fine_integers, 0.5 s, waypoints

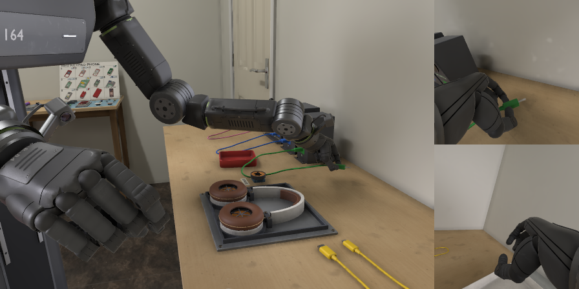R 478 -272 206, 62 24 -75, 76 -42 49, 10, tips 14 23 91, 15 56 91, 5 36 62, -8 34 56, -18 33 50. L 622 359 37, 50 -10 -86, -19 -98 0, 2, tips 15 -27 90, 16 -47 92, 6 -38 53, -8 -35 47, -18 -35 43. Base. Camera 603 -460 343, -33 90 -29, 94 34 -4
47805,-27157,20572,22993,15842,10349,1048,1431,2318,9057,1472,5613,9132,503,3640,6228,-830,3397,5578,-1807,3260,5014,62162,35897,3740,29678,-2810,8182,208,1478,-2741,9001,1554,-4651,9195,577,-3766,5270,-837,-3533,4734,-1814,-3462,4270,0,0,0

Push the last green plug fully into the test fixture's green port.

47815,-27146,20569,22990,15841,10346,1054,1433,2315,9051,1416,5604,9208,502,3644,6240,-833,3402,5585,-1788,3253,5012,62000,35981,5611,29590,-2800,8438,0,1499,-3199,8797,1649,-4149,8962,578,-3767,5322,-853,-3549,4760,-1783,-3466,4252,-6,12,0
